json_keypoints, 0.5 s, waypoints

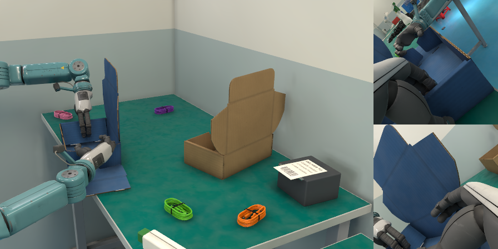R 546 152 882, -23 97 -5, 96 23 14, 55, tips 16 12 124, 21 82 126, 4 82 125. L 527 365 839, 1 -11 -99, -12 99 -11, 37, tips 16 -21 124, 21 -73 126, 5 -73 126. Base. Camera 551 -1036 1374, 22 91 -35, 97 -23 0
{"right": {"points": [573.8, 35.2, 888.1, 510.6, 143.3, 877.4, 582.3, 160.6, 887.5], "thumb": [15.5, 12.2, 124.1], "index": [20.9, 81.7, 125.7], "middle": [4.4, 81.7, 125.5]}, "left": {"points": [525.4, 377.8, 958.3, 523.7, 393.1, 836.0, 530.3, 337.0, 842.1], "thumb": [15.6, -21.4, 124.4], "index": [20.7, -73.2, 125.7], "middle": [4.7, -73.2, 125.9]}, "base": [0.0, 0.0, 0.000]}

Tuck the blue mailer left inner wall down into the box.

{"right": {"points": [570.9, 36.4, 881.7, 504.4, 143.6, 870.2, 582.8, 162.5, 881.6], "thumb": [4.8, 5.5, 123.2], "index": [21.0, 81.5, 125.7], "middle": [4.4, 81.8, 125.5]}, "left": {"points": [527.9, 360.9, 943.2, 524.1, 392.0, 824.2, 530.7, 337.6, 822.4], "thumb": [15.4, -21.5, 124.4], "index": [20.8, -71.2, 125.2], "middle": [4.7, -71.7, 125.8]}}
